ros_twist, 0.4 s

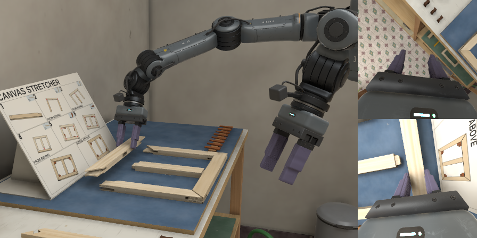R 697 -402 65, 30 35 -89, 77 -64 0, 38. L 579 210 179, 42 -4 -91, -10 -100 0, 60. Base. Camera 1053 800 460, -40 -89 -24, -91 41 1

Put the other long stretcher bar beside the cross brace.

right_twist: {linear: {x: -0.006, y: 0.001, z: -0.071}, angular: {x: 0.02, y: -0.01, z: -0.01}}
right_gripper: {position: 0.000}
left_twist: {linear: {x: 0.000, y: 0.000, z: 0.000}, angular: {x: 0.00, y: 0.00, z: 0.00}}
left_gripper: {position: 0.060}
cmd_vel: {linear: {x: 0.000, y: 0.000}, angular: {z: 0.000}}
